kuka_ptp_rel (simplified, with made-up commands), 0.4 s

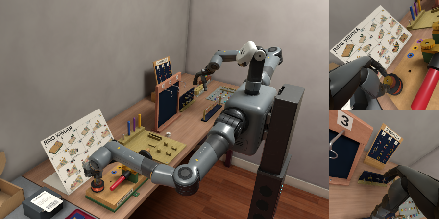R joints 72 116 -85 104 -97 45 -136, 502 -500 215, 1 1 -100, 86 -50 1, 96, tips 17 -11 122, 29 104 124, 6 105 125, -13 40 67. L joints 5 70 -3 92 84 -57 -23, 560 491 100, 2 -2 -100, -91 40 -3, 8, tips 16 -29 123, 25 -63 125, 6 -45 63, -14 -42 56. Torso joints 657. Base. Camera -242 1338 1069, 42 -78 -47, -87 -50 4

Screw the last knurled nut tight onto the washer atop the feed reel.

R: GRIP(95.7)
L: PTP_REL {A1 1.50, A2 -0.50, A3 -0.04, A4 -1.84, A5 2.63, A6 -2.04, A7 -5.97}
L: GRIP(0.0)
L: SET_thumb({thumb_x 1.0, thumb_y -0.5, thumb_z 0.0})
L: SET_index({index_x -0.1, index_y 1.2, index_z -1.3})
